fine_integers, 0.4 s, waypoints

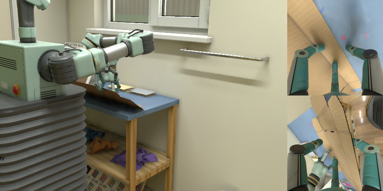R 423 -23 135, 40 -1 -92, -58 77 -26, 75, tips 0 -45 147, 41 24 147, -38 23 147. L 580 113 18, -1 0 -100, 100 -1 -1, 62, tips 0 39 147, 34 -20 147, -33 -20 147. Base. Camera -593 -1152 483, 73 63 -26, 66 -75 2
42332,-2313,13476,-9266,25940,-2015,7523,0,-4500,14659,4089,2358,14690,-3849,2261,14692,58003,11275,1801,-22324,-22024,42,6197,0,3899,14662,3441,-1978,14668,-3290,-1953,14652,0,0,0

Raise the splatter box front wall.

45542,-2366,17462,-9285,25956,-1993,7237,0,-4460,14677,3689,2058,14690,-3875,2285,14695,58007,11333,984,-22343,-22051,-30,6235,0,3927,14630,3276,-1965,14795,-3590,-1953,14752,6,2,1
